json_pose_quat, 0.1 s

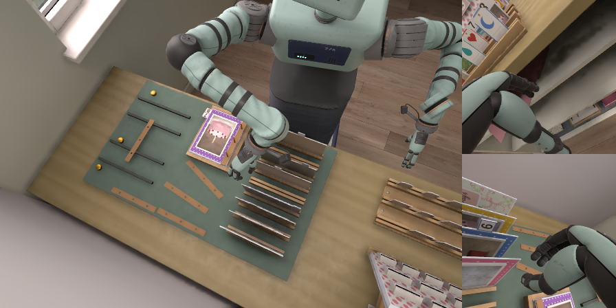R 570 -130 955, 6 6 -100, 64 -76 0, 22, tips 13 22 104, 18 56 105, 4 57 105. L 287 384 720, -1 0 -100, -100 0 1, 81, tips 13 10 103, 18 -89 104, 3 -90 105. Base. Camera 839 -5 1832, -34 -19 -92, -26 96 -10
{"right": {"position": [0.570, -0.130, 0.955], "rotation": [0.015, -0.938, -0.343, -0.040], "gripper": 0.022, "thumb": [0.013, 0.022, 0.104], "index": [0.018, 0.056, 0.105], "middle": [0.004, 0.057, 0.105]}, "left": {"position": [0.287, 0.384, 0.720], "rotation": [0.003, 0.707, -0.707, -0.001], "gripper": 0.081, "thumb": [0.013, 0.010, 0.103], "index": [0.018, -0.089, 0.104], "middle": [0.003, -0.090, 0.105]}, "base": [0.000, 0.000, 0.000]}

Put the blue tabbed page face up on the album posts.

{"right": {"position": [0.592, -0.111, 0.959], "rotation": [0.012, -0.905, -0.424, -0.036], "gripper": 0.020, "thumb": [0.013, 0.022, 0.105], "index": [0.018, 0.057, 0.105], "middle": [0.004, 0.057, 0.106]}, "left": {"rotation": [0.003, 0.707, -0.707, 0.000]}}
